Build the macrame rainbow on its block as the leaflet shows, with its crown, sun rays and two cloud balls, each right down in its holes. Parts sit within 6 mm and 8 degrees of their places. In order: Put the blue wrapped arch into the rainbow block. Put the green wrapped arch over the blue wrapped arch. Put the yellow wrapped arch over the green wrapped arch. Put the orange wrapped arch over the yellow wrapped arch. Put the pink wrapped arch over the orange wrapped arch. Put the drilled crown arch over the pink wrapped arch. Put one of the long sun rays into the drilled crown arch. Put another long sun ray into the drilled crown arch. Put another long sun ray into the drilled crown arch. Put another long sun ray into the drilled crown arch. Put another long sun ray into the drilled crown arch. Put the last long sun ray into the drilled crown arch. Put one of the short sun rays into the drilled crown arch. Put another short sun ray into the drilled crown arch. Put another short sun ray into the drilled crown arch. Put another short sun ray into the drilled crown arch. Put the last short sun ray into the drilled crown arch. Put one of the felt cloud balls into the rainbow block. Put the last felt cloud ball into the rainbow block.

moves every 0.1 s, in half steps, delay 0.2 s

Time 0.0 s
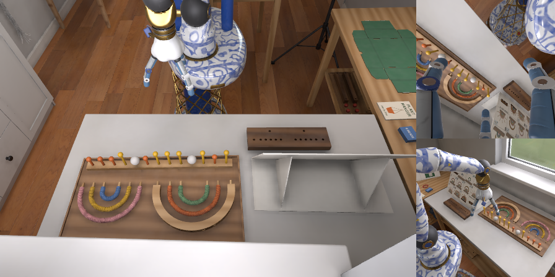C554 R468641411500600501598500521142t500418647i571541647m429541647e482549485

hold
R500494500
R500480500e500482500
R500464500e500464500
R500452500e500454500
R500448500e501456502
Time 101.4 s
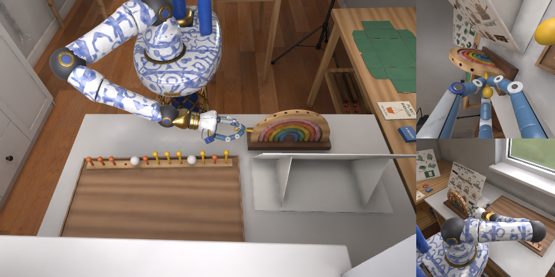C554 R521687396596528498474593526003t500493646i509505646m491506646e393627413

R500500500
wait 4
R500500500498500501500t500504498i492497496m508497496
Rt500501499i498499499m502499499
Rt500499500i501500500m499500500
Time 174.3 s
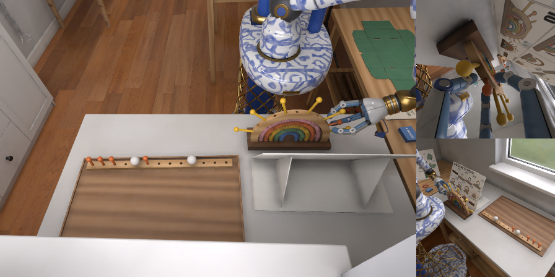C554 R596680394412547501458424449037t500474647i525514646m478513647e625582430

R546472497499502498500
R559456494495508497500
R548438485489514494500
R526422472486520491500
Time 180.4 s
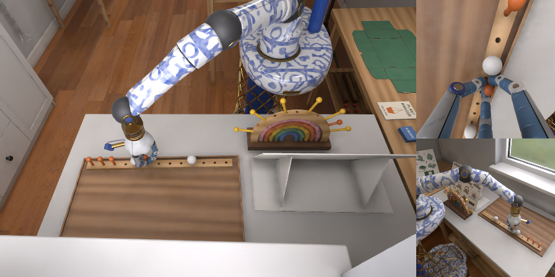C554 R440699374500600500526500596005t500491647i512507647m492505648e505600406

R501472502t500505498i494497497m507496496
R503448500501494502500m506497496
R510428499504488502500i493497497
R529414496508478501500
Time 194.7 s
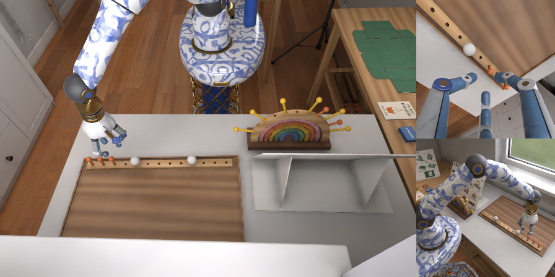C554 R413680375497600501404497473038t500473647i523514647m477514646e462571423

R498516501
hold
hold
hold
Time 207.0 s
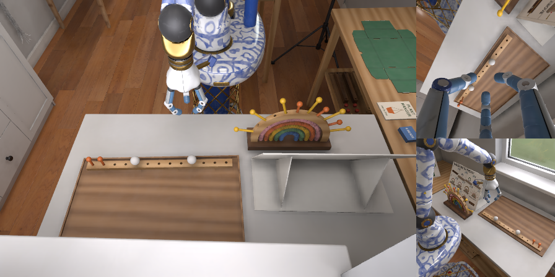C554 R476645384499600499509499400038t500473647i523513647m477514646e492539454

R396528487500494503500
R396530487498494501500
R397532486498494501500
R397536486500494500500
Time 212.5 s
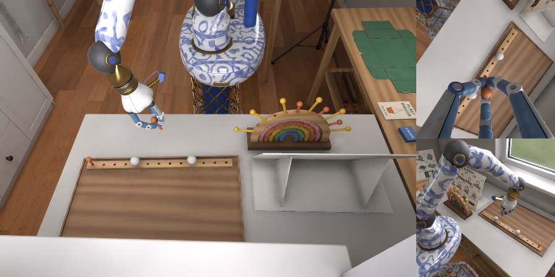C554 R457659384531595500509497400003t500492646i508505647m490506646e468551441

R605472517503506482500
R606474519503508482500
R606476519502508485500
R607480516501506486500
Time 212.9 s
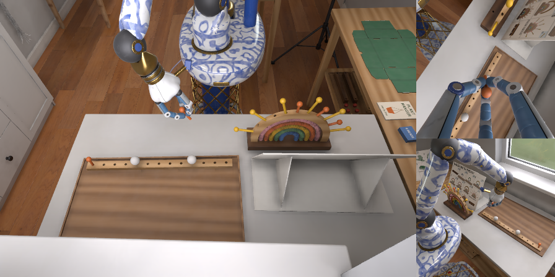C554 R480653388542591499503498400003t500492646i508505647m490506646e475545447

R609484516501504489500
R609488516
R609492516
R609500516
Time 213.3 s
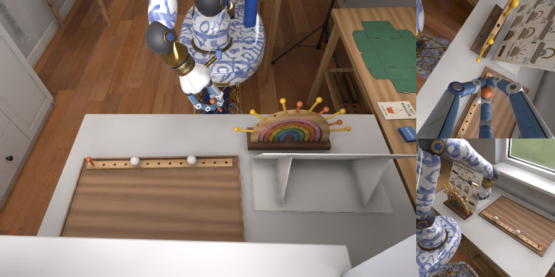C554 R503649392549587498499499400003t500492646i508505647m490506646e482541452

R608510515
R604520513
R589532510
R570542508
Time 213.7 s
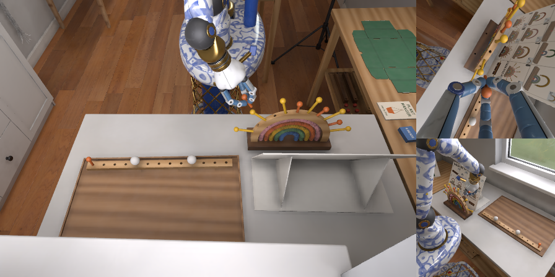C554 R526650395549587498499499400003t500492646i508505647m490506646e490539455

R545538503
R524528500
R510514499
Rt500505498i493495496m506497497
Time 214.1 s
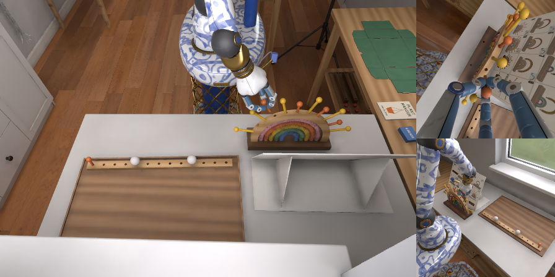C554 R539658396549587499499499400003t500492646i508505647m490506646e492541449

R500500500
hold
R500500500t500506497
R504500502499500498500
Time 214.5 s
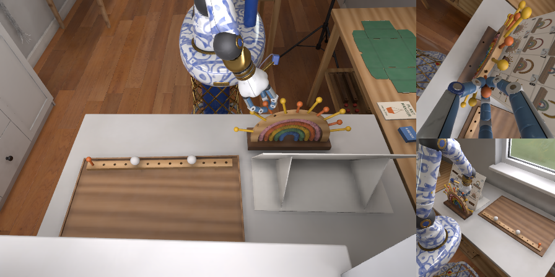C554 R539659396550587498499499400003t500491647i508505647m490506646e492542447

R507502502497502497500
R507506502
R506508500
R507510502
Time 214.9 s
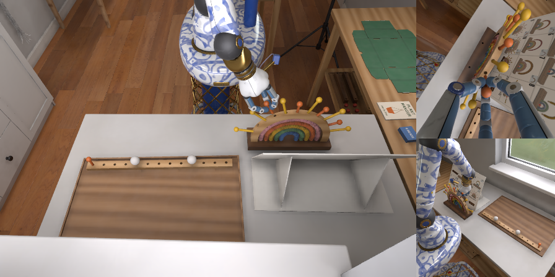C554 R540659396551586497498498400003t500492647i508505647m490506646e492542447

R506510500
R506510500
R507508499
R506508500
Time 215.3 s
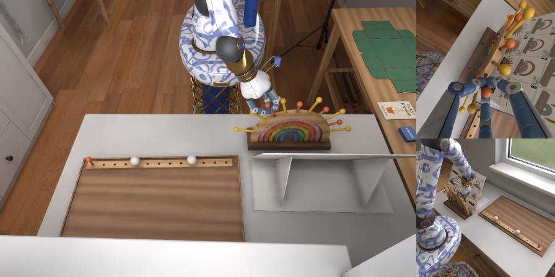C554 R542661396551586497498498400003t500492647i508505647m490506646e492543445

R504508499
R504510499
R506510500
R506508500
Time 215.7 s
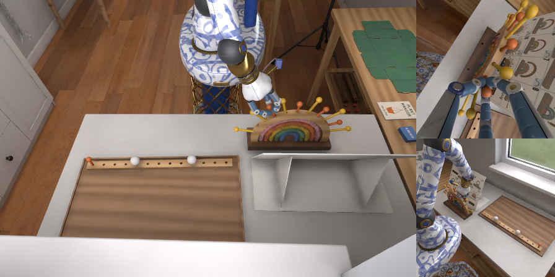C554 R543663396551586497498498400003t500492647i508505647m490506646e492544443

R506508500
R506510500
R506510500
hold
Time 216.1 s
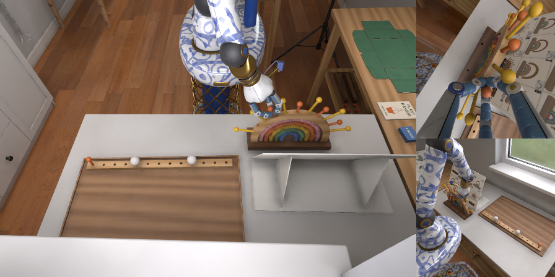C554 R544665396551586497498498400003t500492647i508505647m490506646e491545441

R500498500
Rm507496496
R500500500t500506497i493494496
hold
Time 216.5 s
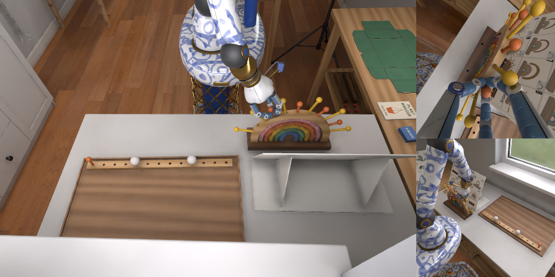C554 R545666396551586497498497400003t500492647i508505647m490506646e491545440

hold
hold
R500500500499498498500t500505498i494496497m505497498
Rt500501499i498499499m501499499
R500500500498498501500t500499500i501500500m499500500
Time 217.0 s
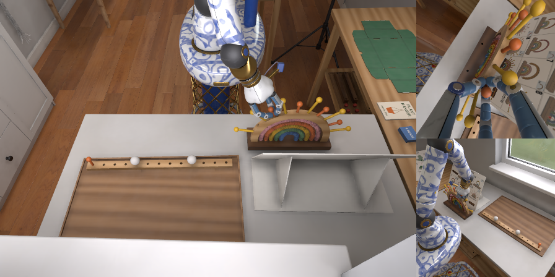C554 R545666396551586497498498400003t500492647i508504647m490506646e491545441

Rt500499500i501501500m499501500
R500500500500500500500t500498500i502501500m499501500
R500500500t500498500i502501500m498501500
Rt500493500i506503500m495503500
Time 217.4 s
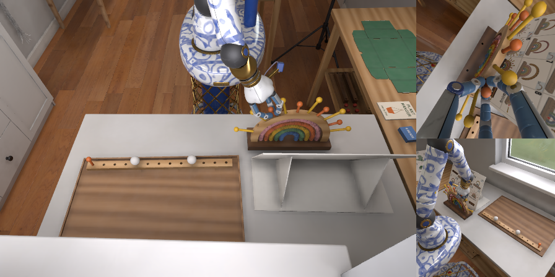C554 R545666396551586497499496400006t500490647i509505647m489506646e491545441

Rt500488500i510506500m490506500
R497496500t500486499i512507499m488507500
R494492500m492505500
R492484499t500495500m497502500
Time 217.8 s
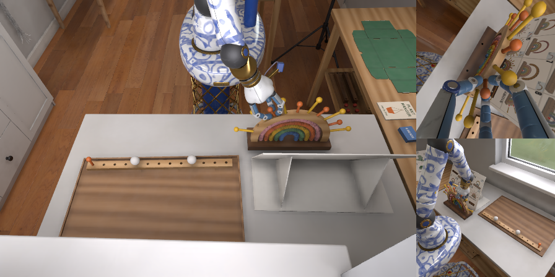C554 R545666396551586497499497400019t500483647i515508647m484509646e491546440

R486476502
R474460501
R460448500500500503500
R438450496500500506500
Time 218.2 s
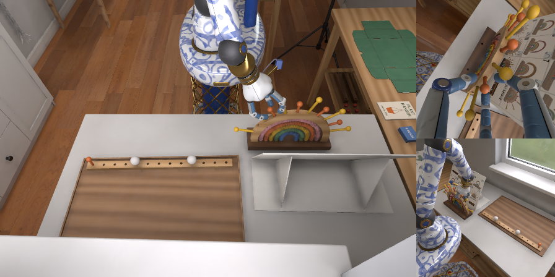C554 R543663396551586497499497400038t500473647i523513646m476513646e491544444

R417462490502500509500
R403476486502500509500
R396484484501500510500
R391490484502500511500
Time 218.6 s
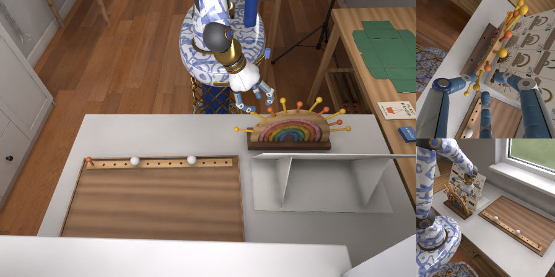C554 R530653395548588496499496400038t500473647i523513646m477513646e491539454

R391496484502500511500
R389500482502500511500
R389502482501500513500
R391506484501500513500
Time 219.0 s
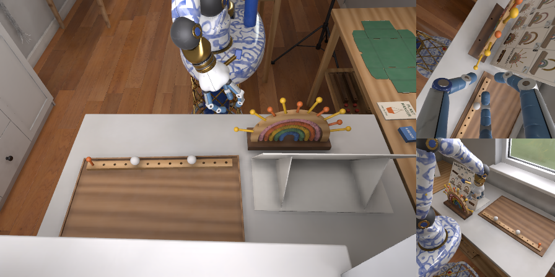C554 R505651392541591497499497400038t500473647i523513646m477513646e486540454

R392508483501500513500
R392510483502500511500
R392510483502500511500
R391512481501500513500
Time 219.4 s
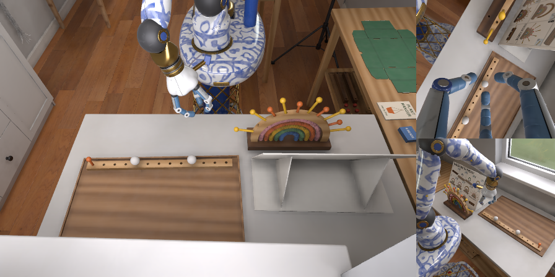C554 R485651389535594497499497400038t500473647i523513646m477513646e482541451

R391514481501500513500
R392518483501500513500
R392520483501500513500
R392520483499500511500
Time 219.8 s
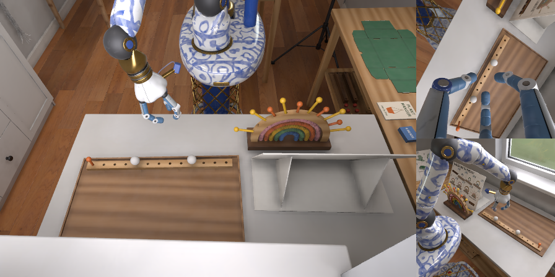C554 R461654385527596499500499400038t500473647i523513646m477513646e474546446

R394522481499500511500
R395526483501500513500
R396530481501500513500
R395532483501500513500
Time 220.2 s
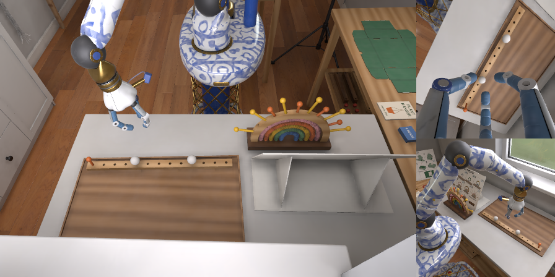C554 R439658382520598499500499400038t500473647i523513646m477513646e465553440

R396536481498500513500
R399542482498500513500
R401548483501500513500
R407556485501500513500
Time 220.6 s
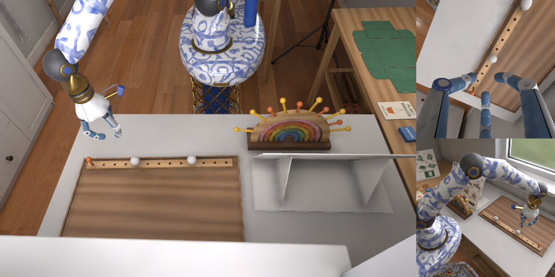C554 R414665378512599500500500400038t500473647i523513646m477513646e453568432

R416564486498502513500
R436570487498500513500
R457572490499500511500
R479558494
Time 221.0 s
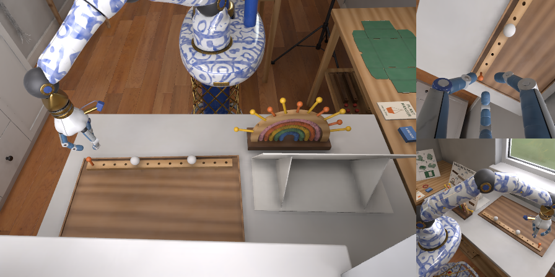C554 R397675375505600500500500400038t500473647i523513646m477513646e446580428

R493538498
R500520500
hold
hold
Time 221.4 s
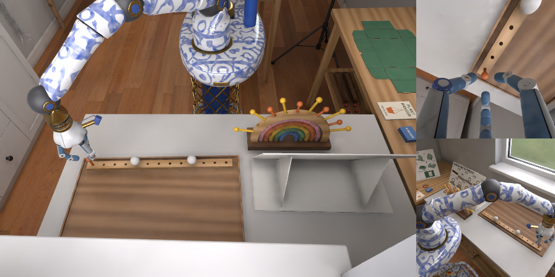C554 R391687374501600500500500400038t500473647i523513646m477513646e443589425

hold
R500514500t500503500i498499500m502499500
R498532501t500505500i496498500m504498500
R498542501t500505500
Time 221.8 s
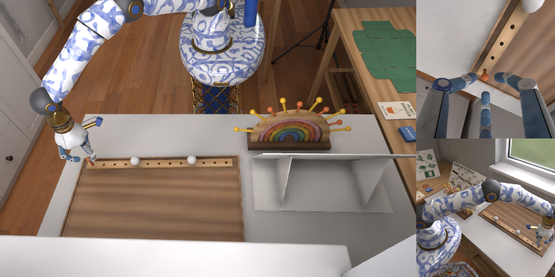C554 R391688374500600500500500400038t500473647i523513646m477513646e443589425

R497542500t500505500i496498500m504498500
R500532500t500505500i496498500m504498500
R500522500t500505500i496498500m504498500
R500510500t500505500i496498500m504498500
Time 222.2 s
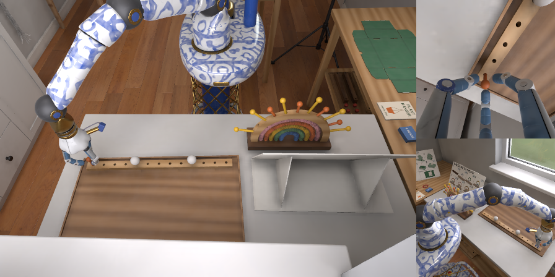C554 R391696374500600500500500400028t500479647i520511646m480511646e442594424

Rt500505500i496498500m504498500
Rt500505500i496498500m504498500
Rt500505500i496498500m504497500
Rt500505500i496498500m504497500
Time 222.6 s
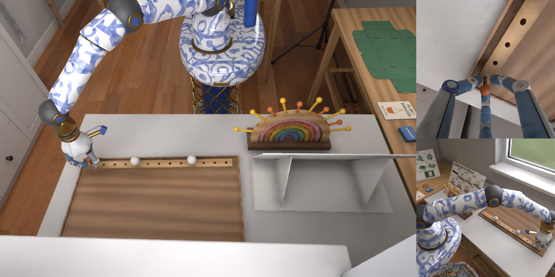C554 R391699374500600500500500400017t500485647i515509646m485509646e441596424

Rt500505500i496497500m504497500
Rt500505500i496497500m504498500
R500498500t500500499i498499500m504498500
R500488500t500503498i497498498m502499498
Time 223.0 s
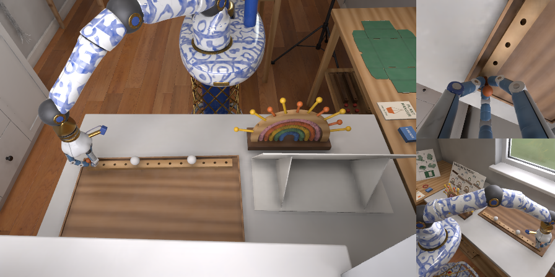C554 R391699374500600500500500400007t500491647i511506647m489506647e441596424

R502474499t500507497i493496496m506496496
R503450500500500497500t500510496i489494494m510495494
R508430503499500493500i490494494
R529422506501500486500
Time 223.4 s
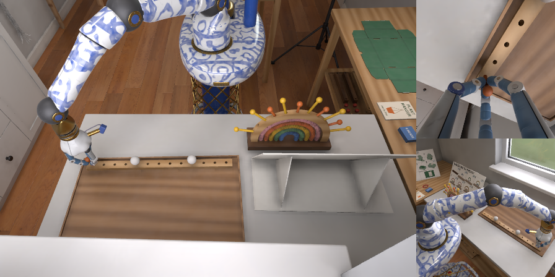C554 R391696374500600500500500400004t500492647i510506647m491505646e442594424

R553424512501500480500t500507496m509494495
R574434515500500476500
R590448518499500474500
R599460520500500476500
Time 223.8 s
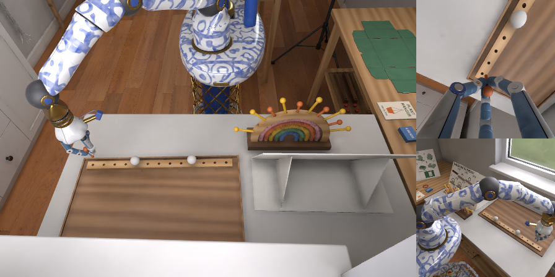C554 R399679376511599499499500400003t500493647i509506647m491505646e445580429

R603468521502500475500
R605476523500500473500
R605482520500500473500
R606488522500500473500
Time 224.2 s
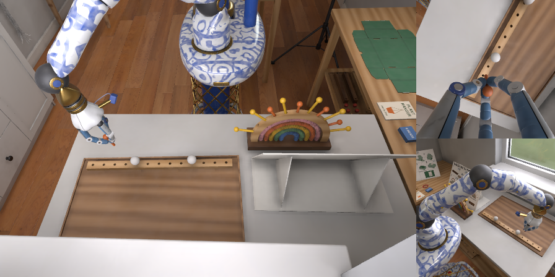C554 R417672379525597499499499400003t500493647i509506647m491505646e449571433

R608490520502500475500
R608492520500500476500
R608496520499500474500m510496494
R606500522500500473500
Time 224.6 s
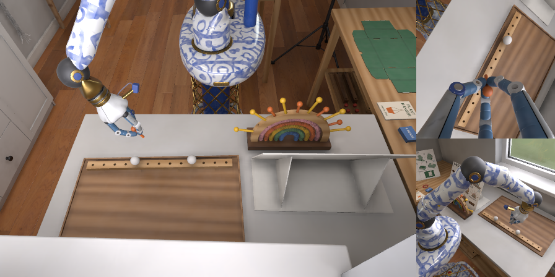C554 R443668384543590499499499400003t500493647i509506647m491505646e454561439

R608502520500500473500
R608502520500500473500
R608504520499500474500
R606508519500500476500
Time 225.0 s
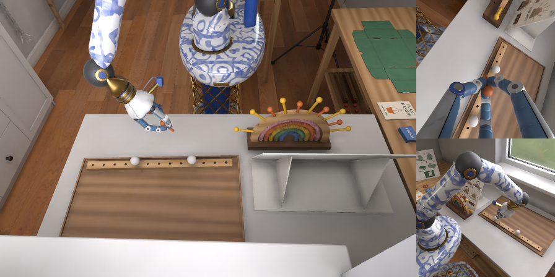C554 R463668388557582498498499400003t500493646i509506647m491505646e455559440

R606510519500500476500
R608512520500500473500
R606514519499500474500
R607516516499500474500
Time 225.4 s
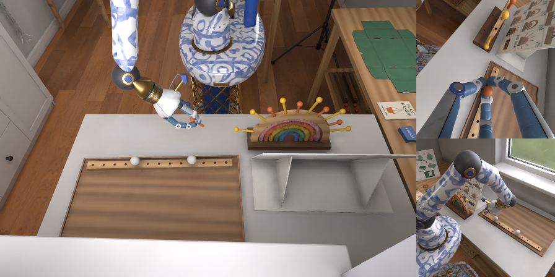C554 R486669392570572498498499400003t500493646i509506647m491505646e456558440

R607520516500500476500
R597522514500500479500
R583524510500500482500
R558520505499500487500
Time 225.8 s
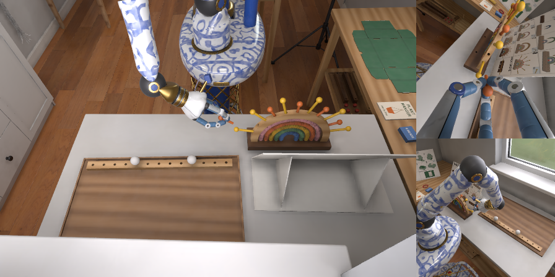C554 R509672395581558498498499400003t500493646i510506647m491505646e453564436

R534516502499502493500
R517508501
hold
hold
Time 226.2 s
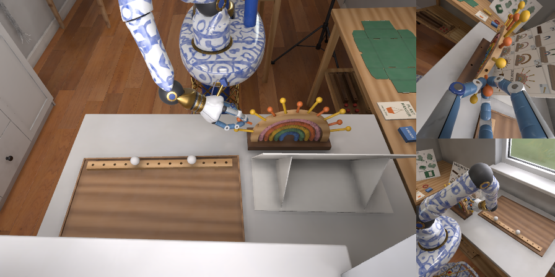C554 R522676396586550498498499400003t500493646i510506647m491505646e449572431

hold
R501502502499500498500
R505502503499502496500
R510502502499504496500
R511504501i490493494m509496496
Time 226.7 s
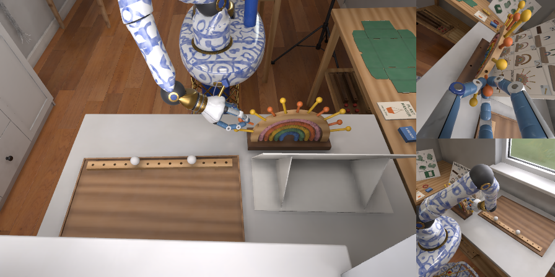C554 R523676397587550497497498400003t500493646i510506647m491505646e449573431

R511506501
R511506501
R508506501
R508506501
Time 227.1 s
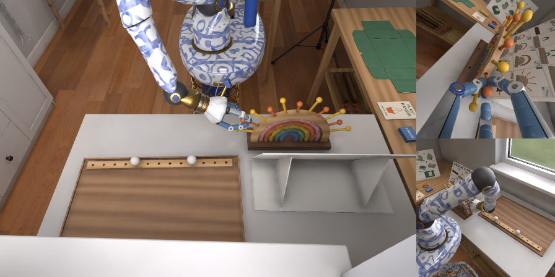C554 R525677397588548495496498400003t500493646i510506647m491505646e447575431

R510504499
R511504501
R510506499
R510506499
